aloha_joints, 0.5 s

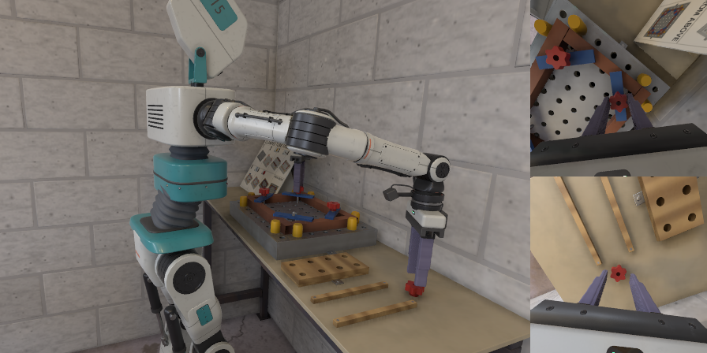R joints 61 87 -74 73 -87 76 27, 364 -638 53, 0 0 -100, 66 75 0, 52. L joints 90 5 -94 73 92 -87 -166, 493 -19 118, 0 1 -100, 81 59 0, 41. Torso joints 391. Base. Camera -353 -1058 424, 54 82 -19, 84 -54 3
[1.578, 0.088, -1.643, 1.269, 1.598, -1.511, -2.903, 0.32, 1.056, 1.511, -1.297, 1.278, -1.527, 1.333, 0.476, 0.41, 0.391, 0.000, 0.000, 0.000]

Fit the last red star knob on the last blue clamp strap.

[1.573, 0.089, -1.643, 1.263, 1.601, -1.509, -2.906, 0.24, 1.001, 1.481, -1.327, 1.243, -1.509, 1.250, 0.464, 0.41, 0.390, 0.000, 0.000, 0.000]
